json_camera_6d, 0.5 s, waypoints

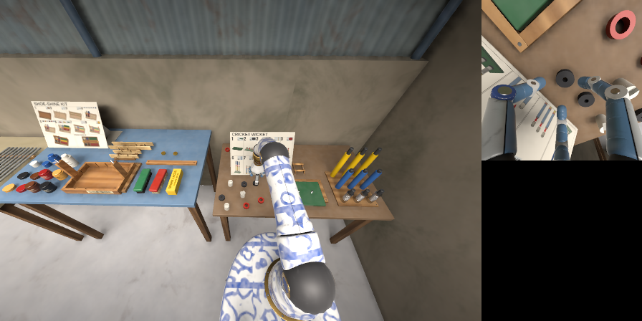R 103 111 1045, 0 66 75, -92 30 -26, 59, tips 0 -37 146, 32 19 147, -32 19 147. Base. Camera 917, 0 -66 -75
{"arm": {"position": [0.103, 0.111, 1.045], "rotation": [0.401, 0.685, -0.608, -0.916, 0.302, -0.264], "gripper": 0.059, "thumb": [0.000, -0.037, 0.146], "index": [0.032, 0.019, 0.147], "middle": [-0.032, 0.019, 0.147]}, "base": [0.000, 0.000, 0.000]}

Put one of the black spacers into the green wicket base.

{"arm": {"position": [0.101, 0.151, 1.079], "rotation": [0.401, 0.686, -0.606, -0.916, 0.300, -0.266], "gripper": 0.058, "thumb": [0.000, -0.037, 0.146], "index": [0.032, 0.019, 0.147], "middle": [-0.032, 0.019, 0.147]}, "base": [0.000, 0.000, 0.000]}
